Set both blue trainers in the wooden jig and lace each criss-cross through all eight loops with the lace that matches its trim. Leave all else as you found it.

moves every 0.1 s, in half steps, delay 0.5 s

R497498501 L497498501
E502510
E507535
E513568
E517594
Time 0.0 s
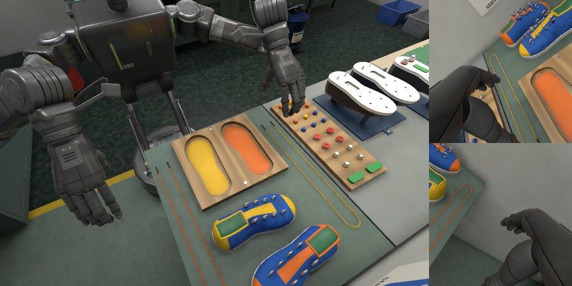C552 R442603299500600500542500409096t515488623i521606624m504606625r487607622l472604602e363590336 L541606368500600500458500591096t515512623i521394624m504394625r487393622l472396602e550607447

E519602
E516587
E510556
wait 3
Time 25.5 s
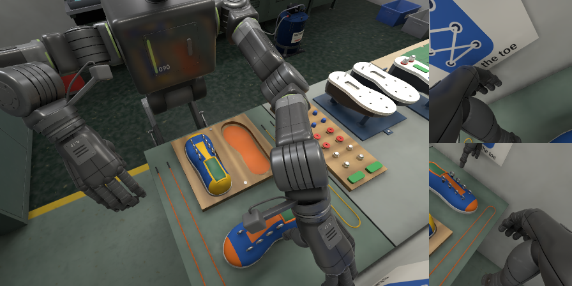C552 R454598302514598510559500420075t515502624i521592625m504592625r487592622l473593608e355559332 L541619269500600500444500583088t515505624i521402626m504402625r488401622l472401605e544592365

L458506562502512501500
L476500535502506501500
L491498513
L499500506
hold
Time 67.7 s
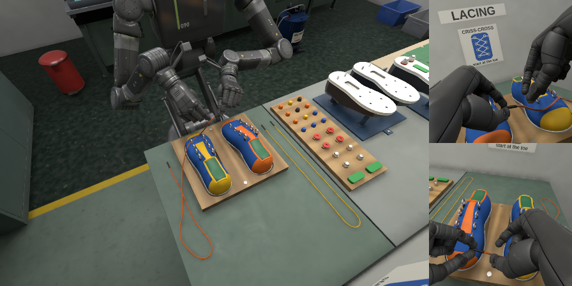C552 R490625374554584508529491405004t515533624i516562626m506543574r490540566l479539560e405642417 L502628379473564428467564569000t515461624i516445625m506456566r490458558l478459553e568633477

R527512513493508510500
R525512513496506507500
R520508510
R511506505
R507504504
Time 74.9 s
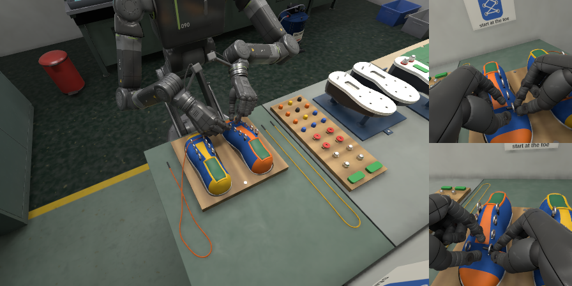C552 R506635369566573516536488407000t515538625i516554626m506544565r490541559l479541553e408645420 L512632374474585454451529582004t515467625i516440625m507457574r490460566l478461560e569624465

Lt500494500i500505500
hold
Lt500494500i500506500
Lt501494500i501506500
Lt501496499i501504500
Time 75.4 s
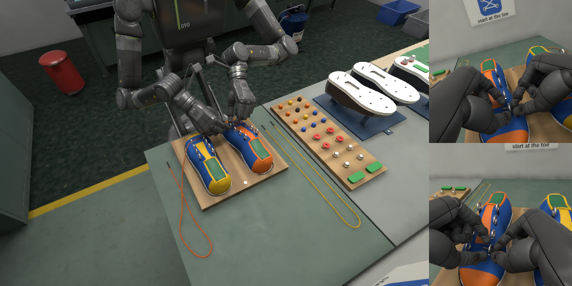C552 R506635369566573516536488407000t515538625i516554626m506544565r490541559l479541553e408645420 L511633373474585455450528582004t515467625i516440625m507457574r490460566l478461560e569624465

Lt501492497i501506497m500500498r500500499l501500499
Lt501491497i501507497m500500497r500500497l501500497
Lt501493497i501505497m500500497
Lt501494498i501504498m500500497r500500497l500500497
Lm500500497l500499498
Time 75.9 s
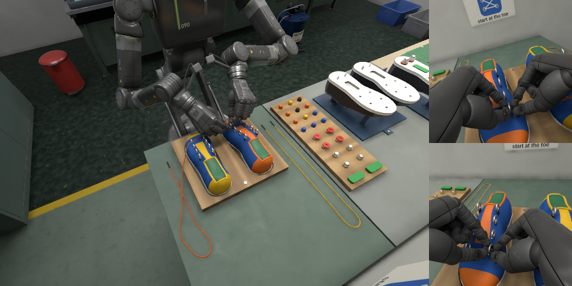C552 R506635369566573516536488407000t515538625i516554626m506544565r490541559l479541553e408645420 L511633373474585455450528582000t515462626i516445627m507457574r490460566l478461560e569624465

Lt500495499r499499498
Rm500501500r500501499l500500499 Ll500499499
Rt501505498i501495498m500500502r500500501l500500501
Rt501499499i500501499m500498504r500500502l501498503
Rt500496500i499506500m500499507r500499507l501498504
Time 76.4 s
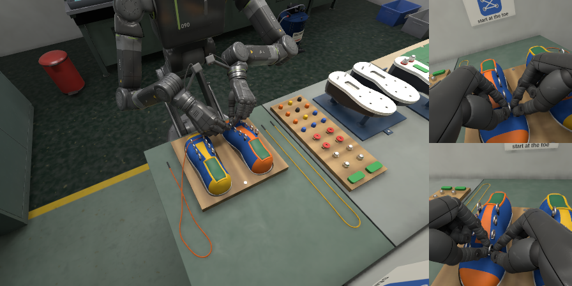C552 R506635369566573516536488407000t515538625i516554626m506544565r490541559l479541553e408645420 L511633373474585455450528582000t515461624i517445625m507456570r491460562l479461556e569624465

R496494503t500495500i499506500m500501504
R486486497i499505500m500501504r500500504l500500502 L501498503
R478476495501500498500t500498500r500500502l500500502 L503498504
R482464495504502488500i500501500 L509494509
R496458500506504479500 L518492513
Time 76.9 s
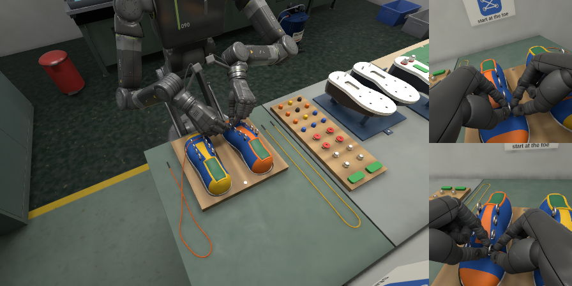C552 R506635369566573516536488407000t515537624i516555625m506543569r490541560l479539555e408645420 L511633373474585455450528582000t514461625i517445625m507457569r490459561l478460555e569624465

R507460504509504473500l500500501 L521492515t502495498
R513466505509504473500 L519492512
R512480504506502483500 L510494507497502501500
L506494505492502503500
R501496503 L507494504480506504500
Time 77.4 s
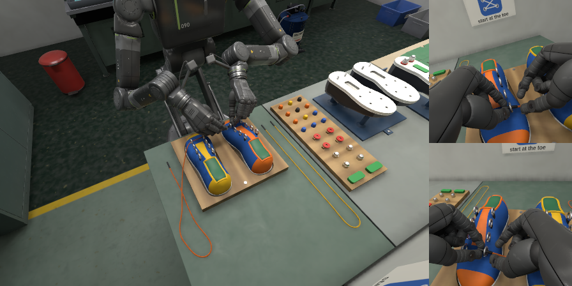C552 R503630368570569516534488407004t515533625i516560625m506544574r490540566l479539559e406644420 L513632373474585455450528582000t514461625i517445625m507457569r490459561l478460555e570624466

L509492504471508504500
L511492505467510504500
L511490505466510505500e514518552
R499498502 L511492505468510506500e511516550
L509492504470510505500
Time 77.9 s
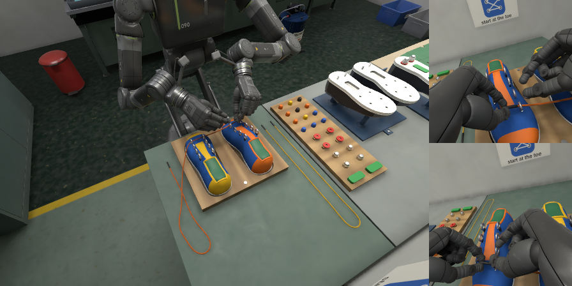C552 R505624368580558518531488406004t515533625i516560625m506544574r490540566l479539560e409646422 L516631375472583452451531582000t515461624i517445625m507457569r490459561l478460555e573625471

L510494503470508505500
L508492502471508504500
L507496504479506503500
L505496503486504502500
L502498501493502501500
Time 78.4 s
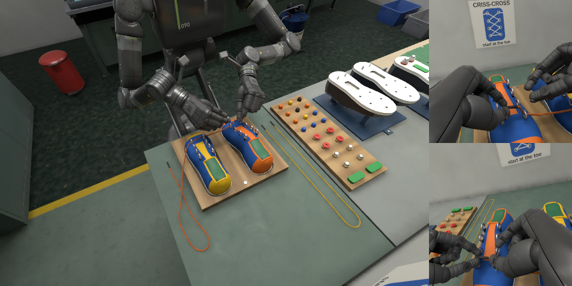C552 R505624368580558518531488406004t515533625i516560625m506544574r490540566l479539560e408646422 L518629375464566434456551574000t515461624i517445625m507457569r490459561l478460555e576629483

hold
hold
hold
R505500503
R513504506
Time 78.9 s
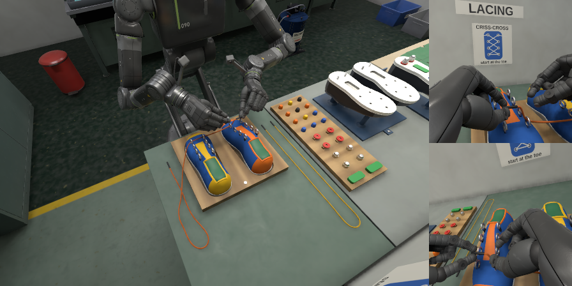C552 R505624368580558518531488406004t515533625i516560625m506544574r490540566l479539560e408646422 L520627375459552425459563566000t515461624i517445625m507457569r490459561l478460555e574634490

R525508508
R533512510
R533512510
R525510508
R515506505
R509502504
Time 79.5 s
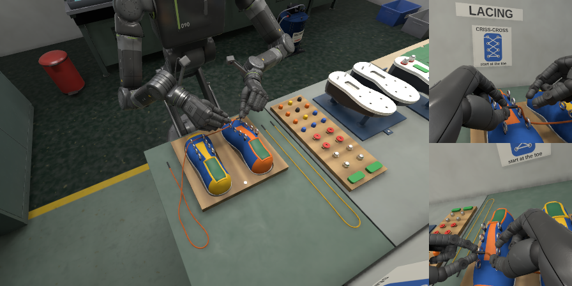C552 R507624369580558518531488406004t515533625i516560625m506544574r490540566l479539560e410646423 L520627375459552425459563566000t515461624i517445625m507457569r490459561l478460555e574635490

hold
hold
hold
hold
hold
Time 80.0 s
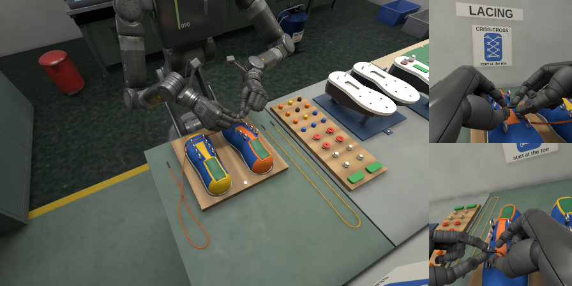C552 R513627370580558518531488406004t515533625i516560625m506544574r490540566l479539560e415648424 L520627375459552425459563566000t515461624i517445625m507457569r490459561l478460555e574635490

R497498501
hold
R497498501
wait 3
Rt500506500i500496500
hold
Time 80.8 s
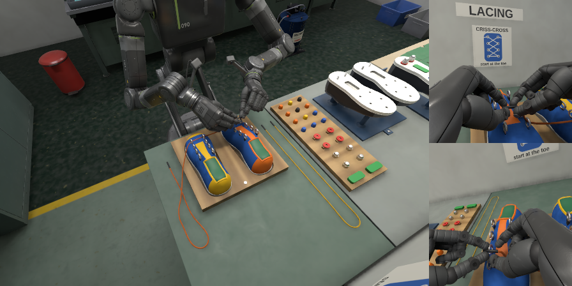C552 R513627371580558518531488406004t515533625i516560625m506544574r490540566l479539560e415648424 L520627375459552425459563566000t515461624i517445625m507457569r490459561l478460555e574635490

Rt500506500i501495500
Rt500506500i501495500
Rt500501500i501495500
Rt501506498i501494498r500500499
Rt501510497i501491497m500500497r500500497l501500498
Rt501511497
Rm500500497r500500497l501500497
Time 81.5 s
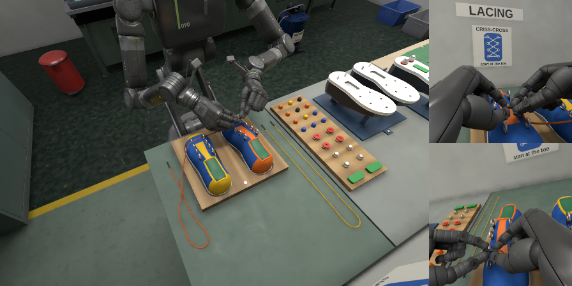C552 R513627371580558518531488406000t515538625i516556626m506544574r490540566l479539560e415648424 L520627375459552425459563566000t515461624i517445625m507457569r490459561l478460555e574635490

Rm500500497r500500497
Rm500500497r500500497l500500497
hold
Rm500500497r500501498l500501498
hold
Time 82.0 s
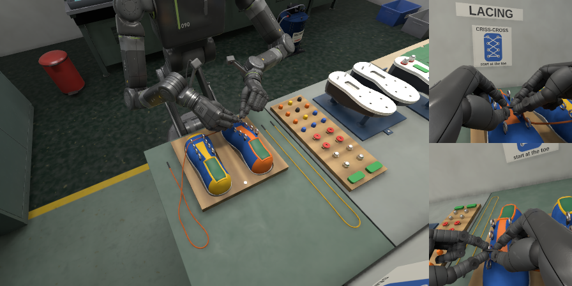C552 R513627371580558518531488406000t515540625i516555626m506544571r490540563l479539557e415648424 L520627375459552425459563566000t515461624i517445625m507457569r490459561l478460555e574635490

hold
Rm500501499r499501499l500501499 Lt500497499i500502499
Lt500501500i500501500
L500498504i500499500
L504496506t500502500i500499500
R499498502498502499500 L512492515t500502500i500498500
R500498500496502503500 L520488523498496499500t501503500i500497500
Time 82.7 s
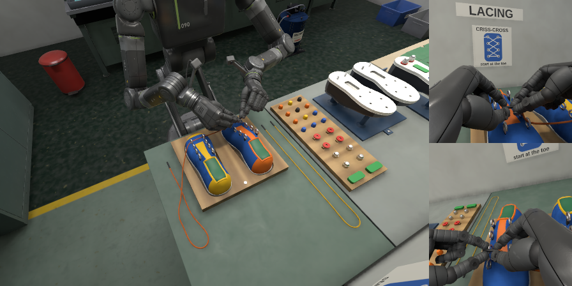C552 R513627371580558518531488406000t515540625i516555626m506544566r490541559l479540554e415648424 L520627375459552425459563566000t515461624i516444625m507457569r490459561l478460555e574635490

R502496501491504509500 L521492522499488493500t501503500m500500501r500500501l500500501
R503492499484506514500 L519496512500478487500t500503500m500500502r500500502l500500502e495506502
R503492499478510521500 L514502503501468480500i499499500m500500502r500501503l501501503
R504492497475512523500 L513504497501464476500m500500502r500501503l501501503
R504492497474512525500 L508506497503466477500m500500502r500500502
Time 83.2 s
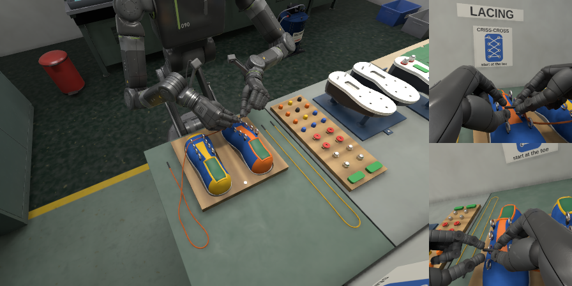C552 R513628370579558517530487405000t515540625i516555626m506545565r490542559l478541553e415648424 L522626377460552424458563565000t515464624i516442625m507457569r490459561l478460555e575634493

R504494497474510525500 L506504496502472483500m500500502r500500502
R504496496478510522500 L503502499501484489500m500500502l500500501
R504502496483508516500 L502500501500492496500m500500502
R504512496491504509500
R504520496496502504500 L500498500500500500500
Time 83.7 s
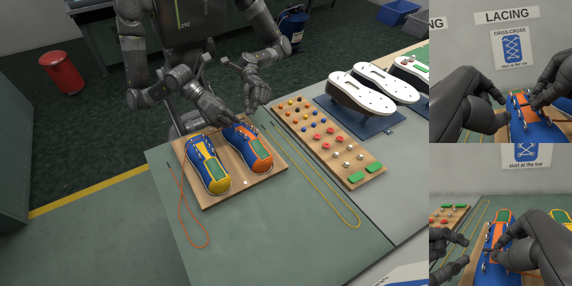C552 R514627369569573499526475407000t515540625i516555626m506545565r490542559l478541553e419647422 L527627378488556418454570555003t515467624i516440625m507457572r490460564l479461559e569638490

R505516498 L500498500
R508508502500500500500
R511504505
R511502505
R511500505502498496500
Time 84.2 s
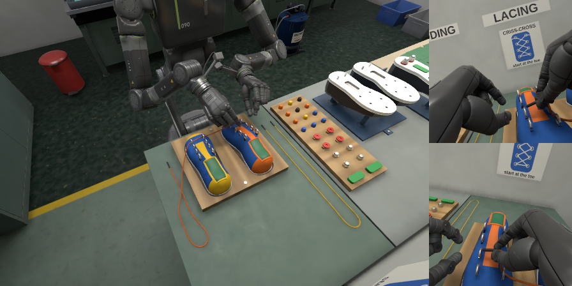C552 R514629367558580486524466409000t515540625i516555626m506545565r490542559l478541553e422647421 L528627378498557418453572551003t515467624i516440625m507457574r490460566l479461559e566640489

R511500505e500500500
R508500506500498496500e499500502
R506500505500500496500e499502502
Re501502503
hold
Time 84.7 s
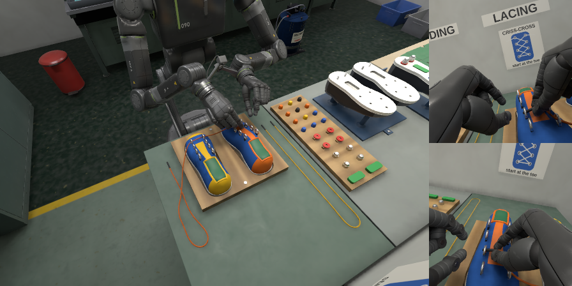C552 R517631368559580487524466409000t515540625i516555626m506545565r490542559l478541553e423647422 L528627378497557418453572552003t515467624i516440625m507457574r490460566l479461559e566640489

hold
hold
L498498499504502504500
L499500497511506510500
L499500493519510516500
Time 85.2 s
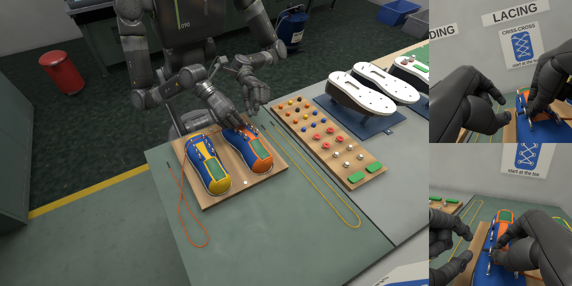C552 R519631368561578487524466409000t515540625i516555626m506545565r490542559l478541553e423647423 L528627378497557418453572552003t515467624i516440625m507457574r490460566l479461559e566640489

L499502488525512522500e528470476
L498502486529514523500
L500504487529514523500
L500506487529514523500
L499506488530514524500
L497504487529514523500
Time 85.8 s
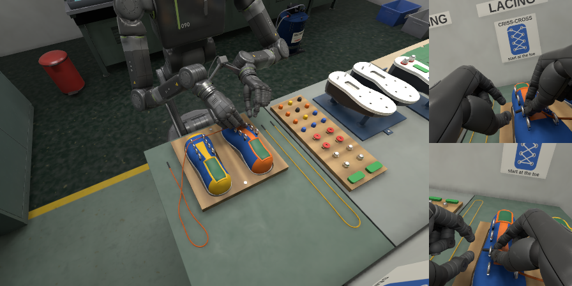C552 R519631368561578487524466409000t515540625i516555626m506545565r490542559l478541553e423647423 L528628376486565426450560562003t515467624i516440625m507457574r490460566l479461559e570637486

L497504487527512522500
L496506487519508516500
L494506486512506508500
L494506490505504503500
L496502494
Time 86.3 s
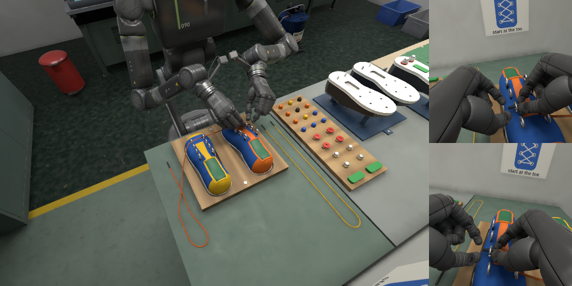C552 R519631368561578487524466409000t515540625i516555626m506545565r490542559l478541553e423647423 L527631373464577447449531580003t515467624i516440625m507457574r490460566l479461560e576628480

L496502498
hold
hold
Li500499500
hold
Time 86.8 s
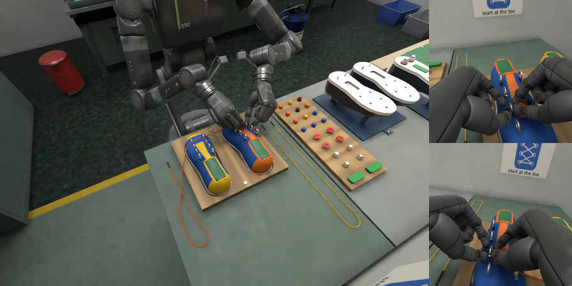C552 R519631368561578487524466409000t515540625i516555626m506545565r490542559l478541553e423647423 L526633370455578457451519585003t515467624i516440625m507457574r490460566l479461560e576625476

hold
L499498502496498498500
L499498502495498497500
L498498504495498497500
L498498504496498498500
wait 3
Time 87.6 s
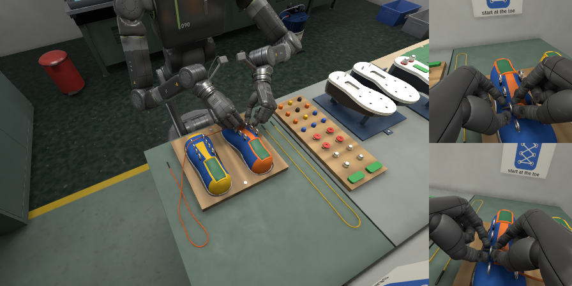C552 R519631368561578487524466409000t515540625i516555626m506545565r490542559l478541553e423647423 L525633370456578455451521584004t515467624i516440625m507457574r490460566l479461560e575626476

Lt500495500i500504500
hold
Lt500495500i500505500
Lt500495500i500505500
Lt500495500i500505500
Lt501498499i501503499
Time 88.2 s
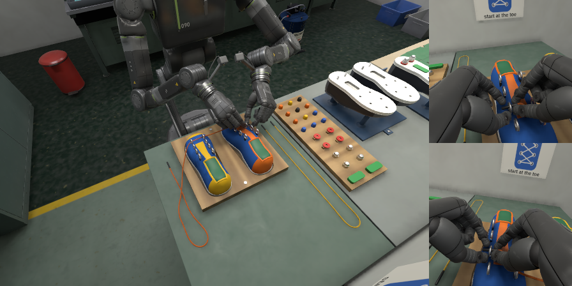C552 R519631368561578487524466409000t515540625i516555626m506545565r490542559l478541553e423647423 L525633370457577453450523584002t515466624i516440625m507457574r490460566l479461560e575627476

Lt501494497i501506497m500500498r500500499l500500499
Lt501493497i501506497m500500497r500500497l501500497
Lt501492498i501507498m500500497
Lm500500497r500500497l501500497
Lm500500497r500500497
